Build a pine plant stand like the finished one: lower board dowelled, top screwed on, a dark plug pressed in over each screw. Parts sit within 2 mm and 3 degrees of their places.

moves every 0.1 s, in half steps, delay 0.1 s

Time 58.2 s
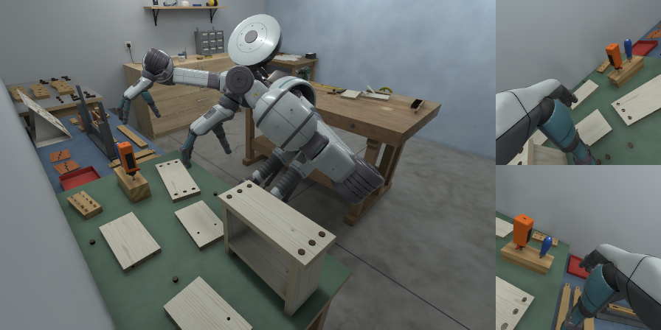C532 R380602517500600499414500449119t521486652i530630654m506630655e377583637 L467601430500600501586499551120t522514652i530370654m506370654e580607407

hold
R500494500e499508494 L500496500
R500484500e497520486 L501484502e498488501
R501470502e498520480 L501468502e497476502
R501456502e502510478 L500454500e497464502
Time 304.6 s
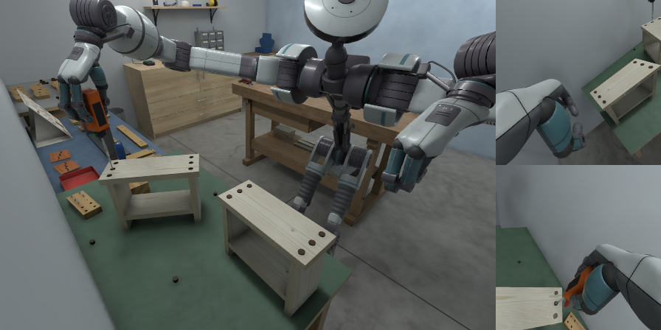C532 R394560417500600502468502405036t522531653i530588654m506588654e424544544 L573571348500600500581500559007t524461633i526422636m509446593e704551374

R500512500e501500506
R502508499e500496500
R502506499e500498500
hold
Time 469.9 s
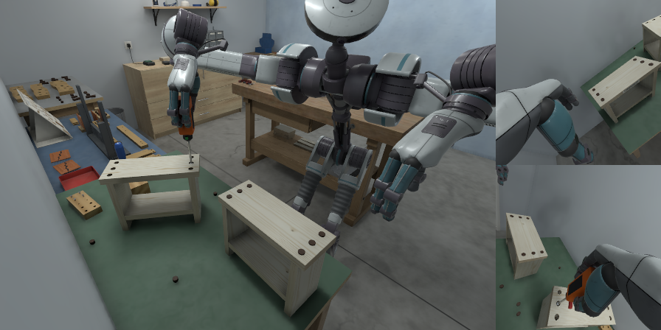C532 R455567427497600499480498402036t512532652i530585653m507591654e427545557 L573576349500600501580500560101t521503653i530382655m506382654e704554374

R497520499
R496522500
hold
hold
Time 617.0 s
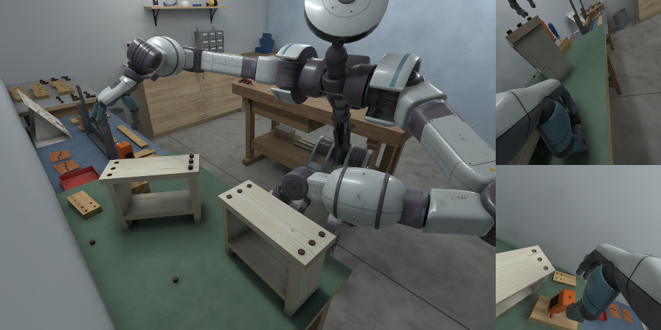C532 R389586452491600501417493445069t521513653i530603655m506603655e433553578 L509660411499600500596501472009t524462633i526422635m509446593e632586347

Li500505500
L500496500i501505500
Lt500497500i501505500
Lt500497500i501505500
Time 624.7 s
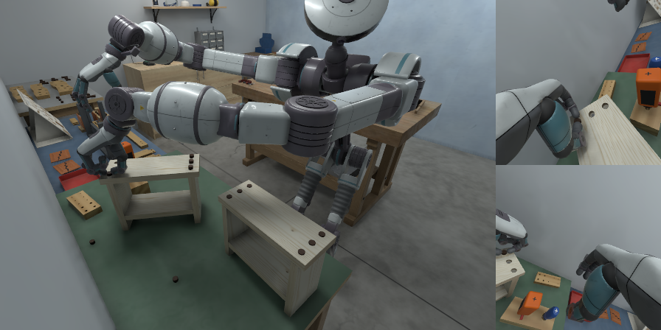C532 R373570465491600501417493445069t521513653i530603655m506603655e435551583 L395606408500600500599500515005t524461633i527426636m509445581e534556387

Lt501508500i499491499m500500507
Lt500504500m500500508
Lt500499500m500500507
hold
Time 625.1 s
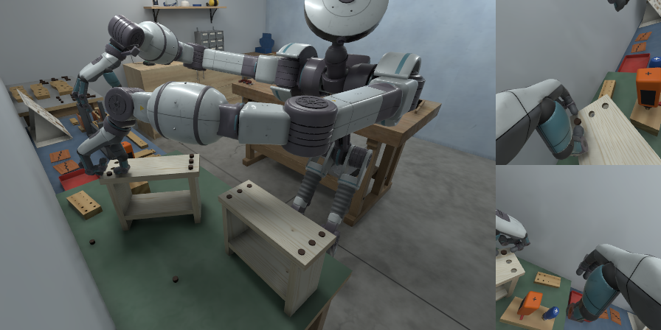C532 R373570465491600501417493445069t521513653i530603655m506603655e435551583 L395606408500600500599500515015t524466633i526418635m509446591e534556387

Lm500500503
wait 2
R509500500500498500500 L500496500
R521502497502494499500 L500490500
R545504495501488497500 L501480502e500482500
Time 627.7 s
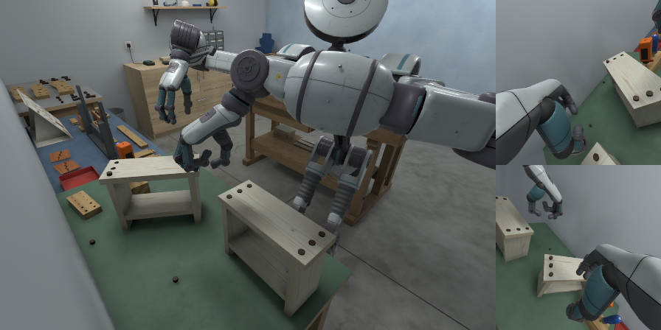C532 R441575456501600499460499408069t521513653i530603655m506603655e438553589 L479584379500600499593501538014t524466633i526417635m509446593e614541346

L609494461502492499500e612504494
L610496463501492497500e615508499
L612494462501492497500e612508508
R500500500 L612492462501492497500e614504514
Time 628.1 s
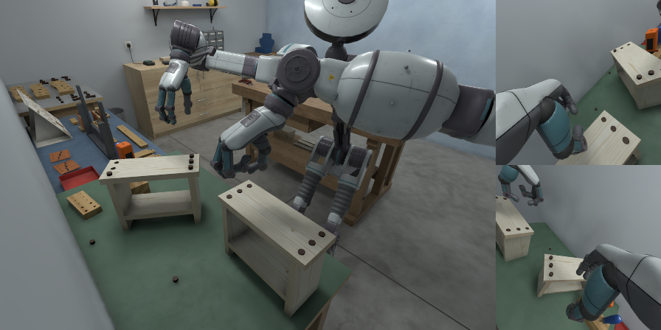C532 R441575456501600499460499408069t521513653i530603655m506603655e438552589 L502583372500600499590501544014t524466633i526417635m509446593e638543346

L612494462501492497500e618510518
L610494463502492499500e618510525
L609496461502490499500
L609492461499490498500
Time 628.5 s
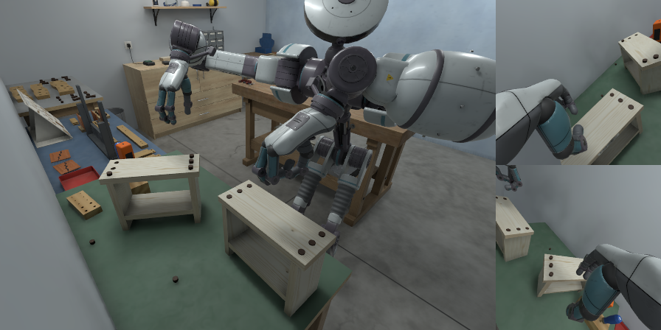C532 R441575456501600499460499408069t521513653i530603655m506603655e438552589 L525581364500600500587500549014t524466633i526417635m509446593e662545351

L610494463499492498500
L610492463501492497500
L609492461501492497500
L604490464501492497500
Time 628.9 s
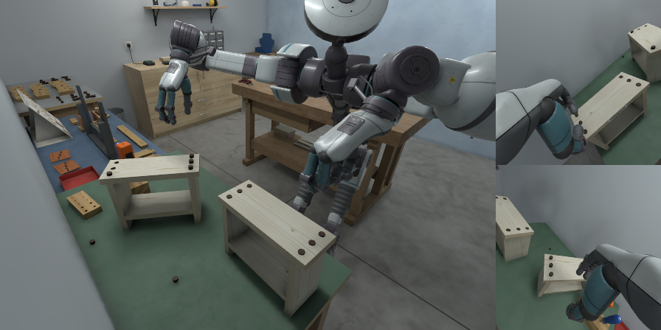C532 R441575456501600499460499408069t521513653i530603655m506603655e438552590 L547580356500600499584500554014t524466633i526417635m509446593e685550360

L599492467500492500500
L586492470500492500500
L571494476
L550494483501496497500
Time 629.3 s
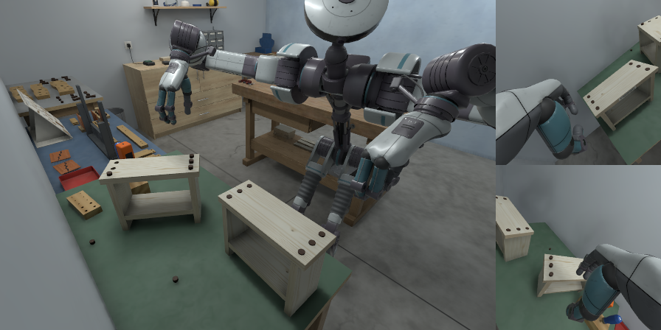C532 R441575456501600499460499408069t521513653i530603655m506603655e438552589 L568578350500600499581501559014t524466633i526417635m509446593e701553371

L531496489
L512500493
hold
L500500500
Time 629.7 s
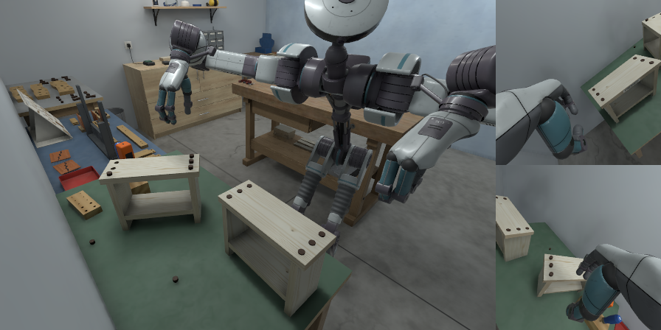C532 R441575456501600499460500408069t521513653i530603655m506603655e438552589 L573577348501600500580500559014t524466633i526417635m509446593e704554374

hold
hold
hold
B500500498
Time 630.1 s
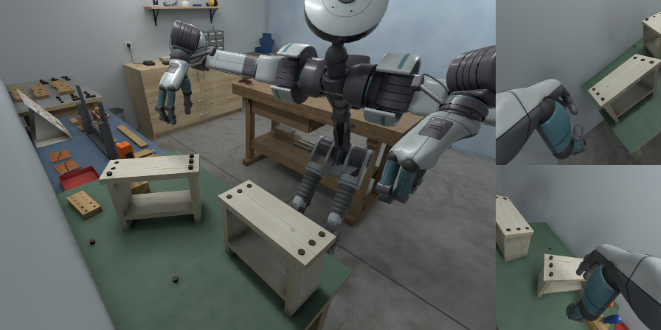C532 R441575456501600499460500408069t521513653i530603655m506603655e438552589 L573577348501600500580499560014t524466633i526417635m509446593e704553374

B500502493
B499504484
B499506475
B498508466
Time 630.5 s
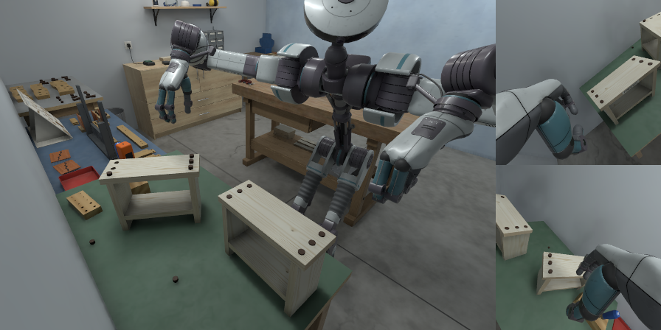C532 R440575461501600499456500410069t521513653i530603655m506603655e443552595 L567577348501600500583499556014t524466633i526417635m509446593e700554369

L500500500 B498510458
B498512450
B498514443
B498516436
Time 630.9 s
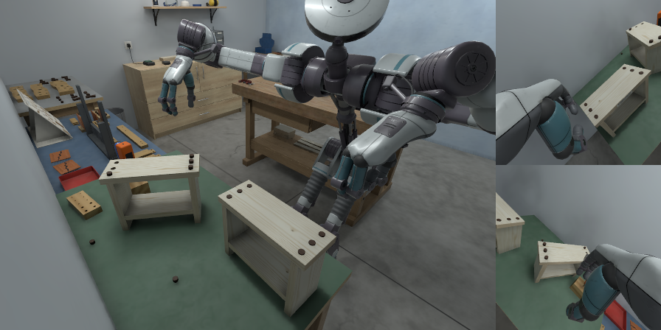C532 R438575480501600499444500417069t521513653i530603655m506603655e460552613 L549577352501600500590499545014t524466633i526417635m509446593e683553354

B498517430
B498518425
B497519421
B497520418
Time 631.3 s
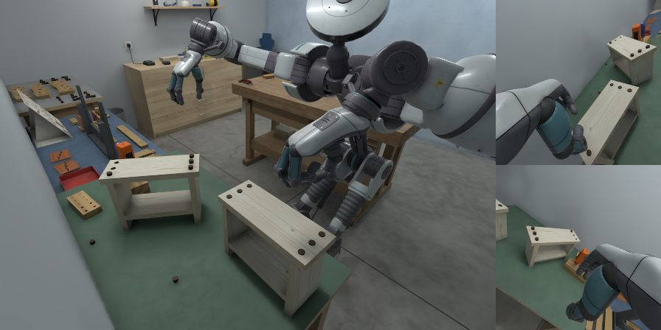C532 R441575510501600499428499430069t521513653i530603655m506603655e490552635 L523577361501600499597499525014t524466633i526417635m509446593e654553335

B497520415
B498521413
B497521412
B497521413
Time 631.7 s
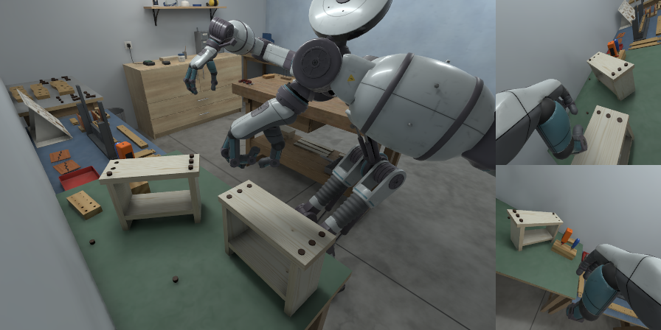C532 R453575543500600499413499450069t521513653i530603655m506603655e530552652 L495577378501600499600499500014t524466633i526417635m509446593e616553321

B497521414
B498521415
B498520418
B498519422
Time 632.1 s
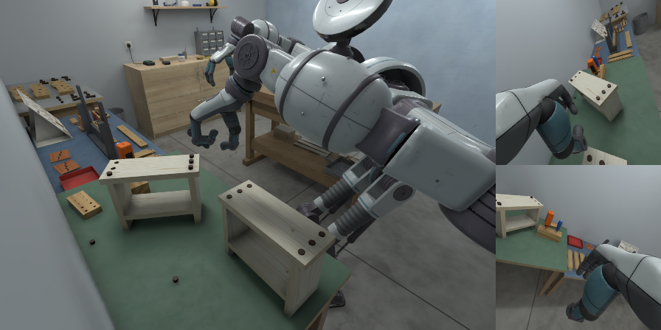C532 R474575575500600499403499475069t521513653i530603655m506603655e573552659 L471577404501600499596499474014t524466633i526417635m509446593e577553317

B497518427
B497516432
B498514438
B498513445
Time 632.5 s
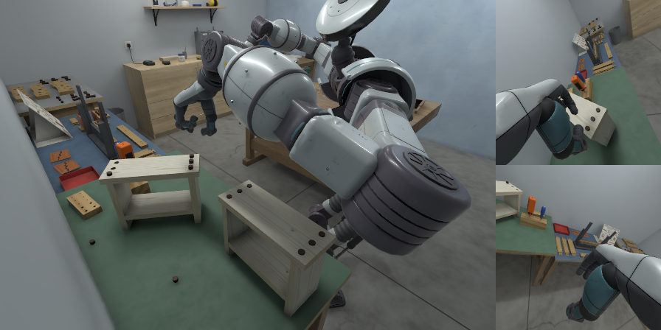C532 R491575591499600499400499492069t521513653i530603655m506603655e608552657 L460577424500600499591499458014t524466633i526417635m509446593e545553321

B498512452
B498510460
B499508468
B499505477
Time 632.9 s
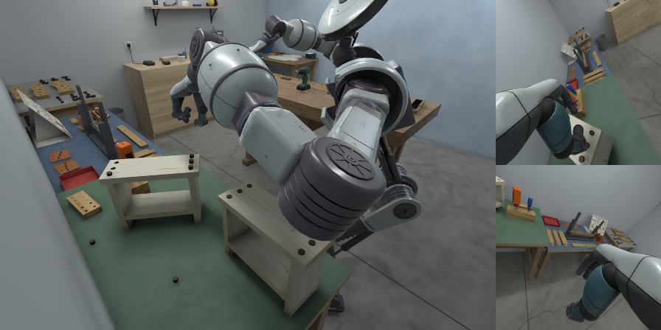C532 R505575601499600499400499504069t521513653i530603655m506603655e629552652 L454577439500600499585499447014t524466633i526417635m509446593e526553326

B500503486
hold
hold
hold
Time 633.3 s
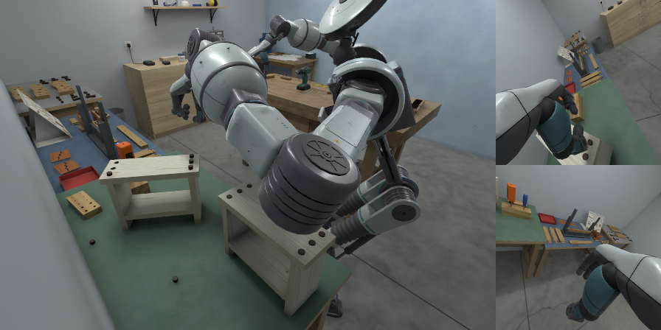C532 R508575603499600499400500506069t521513653i530603655m506603655e633552651 L452577442500600499584499445014t524466633i526417635m509446593e522553328

hold
hold
hold
hold
L493500495
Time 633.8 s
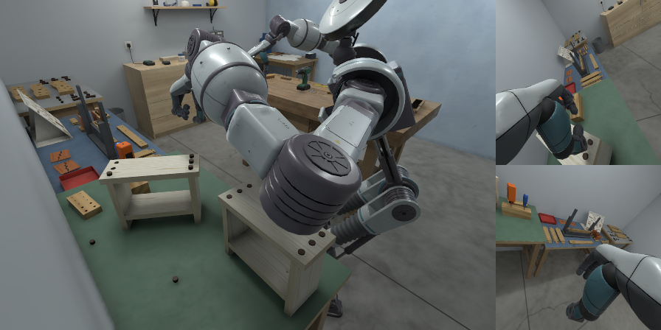C532 R508575603499600499400500506069t521513653i530603655m506603655e633552651 L452577442500600499584499445014t524466633i526417635m509446593e522553328

L484502488498500501500
L466502476
L447504463497502502500
L427508447496502505500
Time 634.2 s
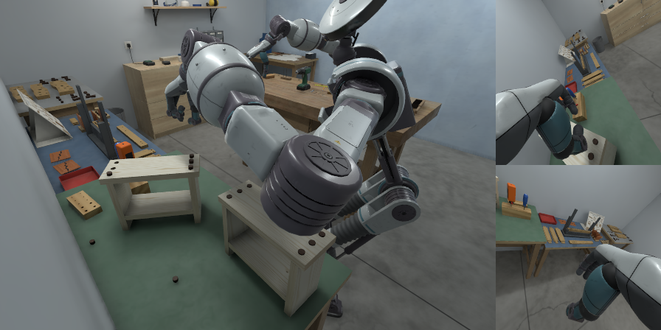C532 R508575603499600499400499506069t521513653i530603655m506603655e633552651 L446578437499600498583499445014t524466633i526417635m509446593e522554327

L414514438494502506500
L407518433494502506500
L405522434492502507500
L405526434492502507500
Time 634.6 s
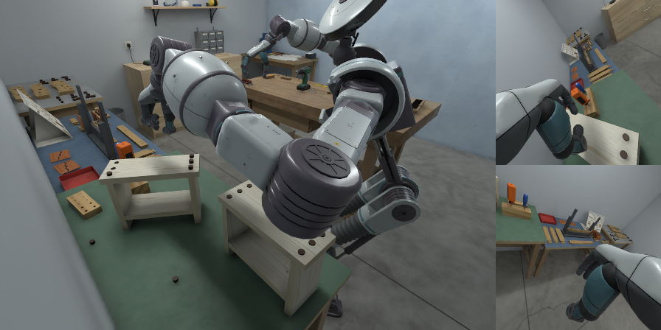C532 R508575603499600499400499506069t521513653i530603655m506603655e633552651 L428581424496600494582499443014t524466633i526417635m509446593e522555327

L406530436492502507500
L408536435492504507500
L411542436492504507500e483502507
L412550437492502507500e483500510
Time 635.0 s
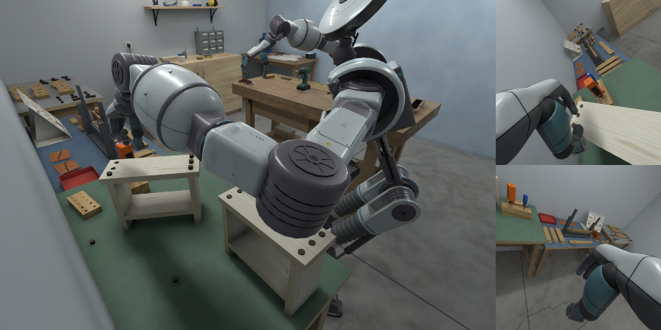C532 R508575603499600499400499506069t521513653i530603655m506603655e633552651 L409589410493599489581499441014t524466633i526417635m509446593e519556329

L414554441492502507500
L420564444492502507500
L424572447492502507500
L428580451493502508500
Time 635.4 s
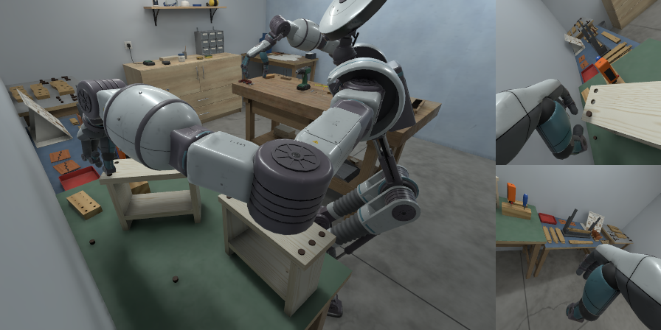C532 R508575603499600499400500506069t521513653i530603655m506603655e633552651 L392601398490598484580498440014t524466633i526417635m509446593e514558332

L433588455493502508500
L444596463492502507500
L453602469494502506500e477514516
L464608477494502506500
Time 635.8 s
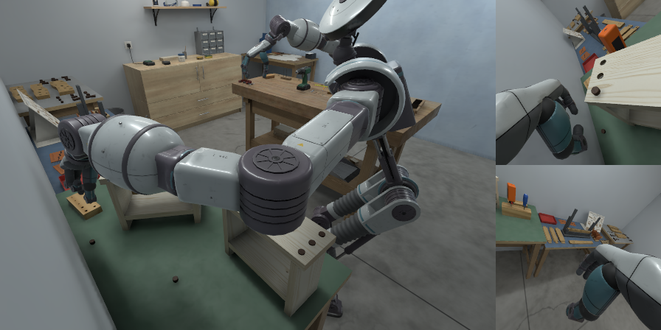C532 R508575603499600499400499506069t521513653i530603655m506603655e633552651 L380620390486597480579498439014t524466633i526417635m509446593e509561335

L472606484492504507500
L482602489494504506500
L490592494496502505500
L496578500498500504500
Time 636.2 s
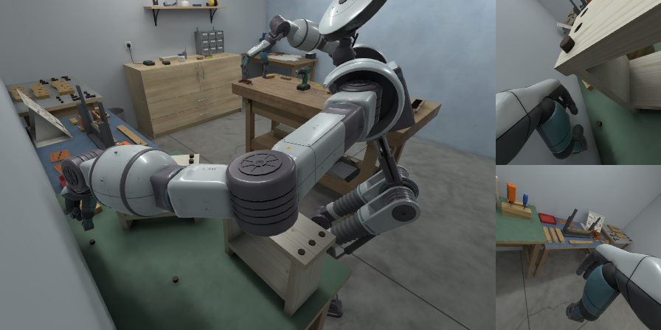C532 R508575603499600499400500506069t521513653i530603655m506603655e633552651 L376641386483596476578498437014t524466633i526417635m509446593e506566338

L498562501498500504500
L500544500
L500530500
L500516500
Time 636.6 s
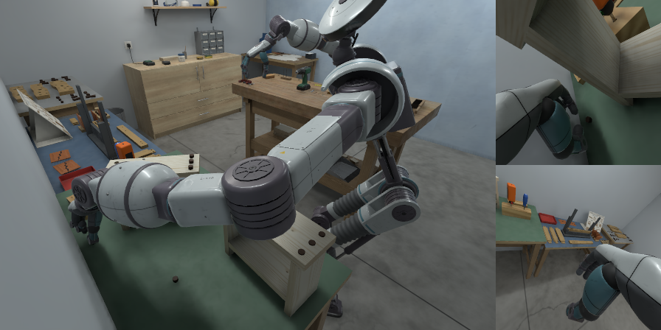C532 R508575603499600499400500506069t521513653i530603655m506603655e633552651 L375651386481595475578499437014t524466633i526417635m509446593e505569339

hold
hold
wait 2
L498502504
L497506506
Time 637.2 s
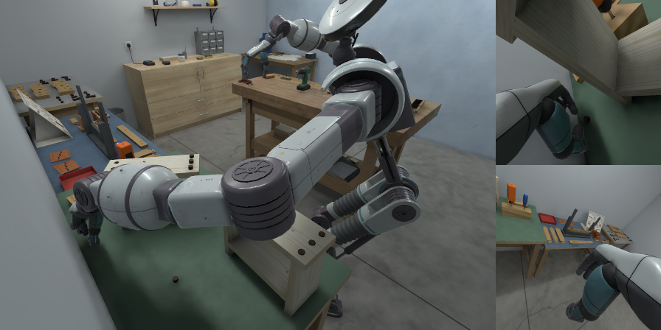C532 R508575603499600499400500506069t521513653i530603655m506603655e633552651 L375652386481595475578499437014t524466633i526417635m509446593e505569339

L496514509
L496522509500502500500e489500509
L498528508
L498526504
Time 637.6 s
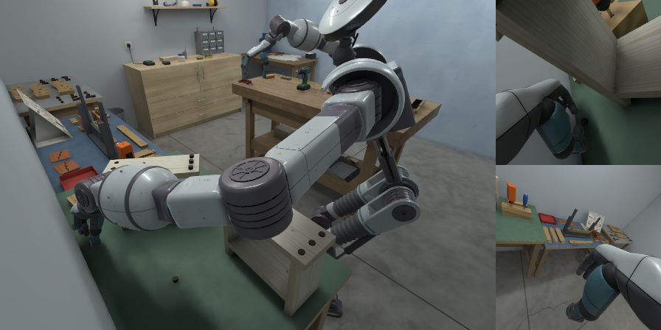C532 R508575603499600499400500506069t521513653i530603655m506603655e633553651 L375655388481595475577499437014t524466633i526417635m509446593e503570341

L498526501
L500522500
L500518500
L500512500
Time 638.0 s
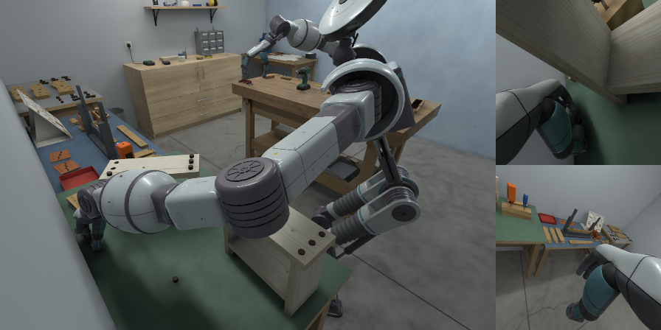C532 R508575603499600499400500506069t521513653i530603655m506603655e633553651 L374660388481595475577499437014t524466633i526418635m509446593e502571341

L500512500500500500500
hold
hold
Li499499502
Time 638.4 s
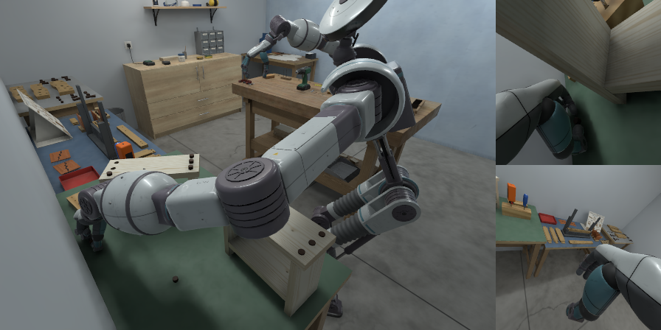C532 R508575603499600499400499506069t521513653i530603655m506603655e633553651 L374660388481595476578500437014t524465633i526418634m509446593e502571342

hold
Lt500498500i500501501m500500498
Lt500497499i500502500m500501496
hold
Li500502500m500500496
L504506500m500500496
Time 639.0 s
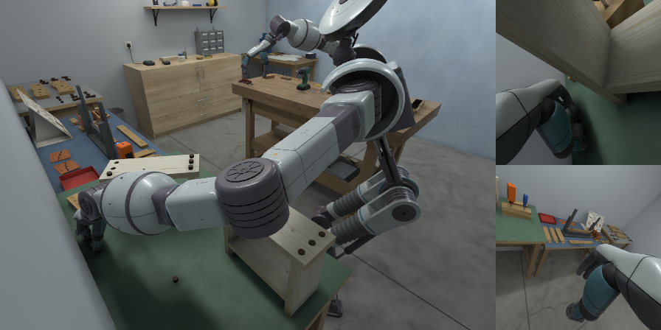C532 R508575603499600499400500506069t521513653i530603655m506603655e633553651 L374660389481595476578500437010t524463632i526420633m509446588e502571342

L506504499m500500496
L506498499t500499500i500501501m500500496
L507494501i500501501m500500496
L505490502t500499500i500502500m500499497
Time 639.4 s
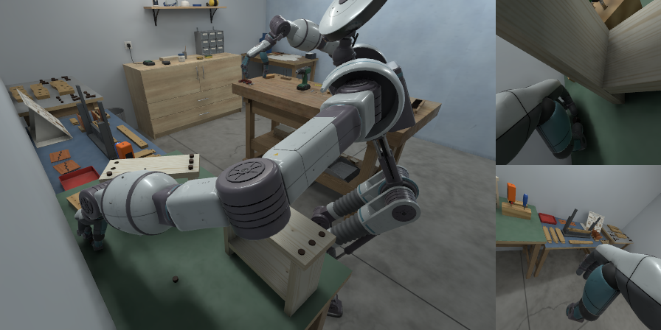C532 R508575603499600499400500506069t521513653i530603655m506603655e633553651 L376660389481595476577499437008t524462632i526421634m509446582e503571341

L504490500t500498500i500502500m500499498
hold
L502498499t500499501i500501501m500500512
Lt500497501i500503501
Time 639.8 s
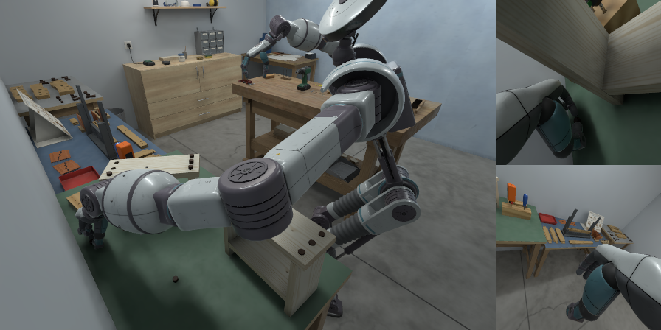C532 R508575603499600499400500506069t521513653i530603655m506603655e633553651 L376659389481595475577499437006t524460632i526423634m509446584e504571340

Lt500497501i500504501
Lt500496500i500504500
Lt500497500i501505500
Lt500497500i501505500
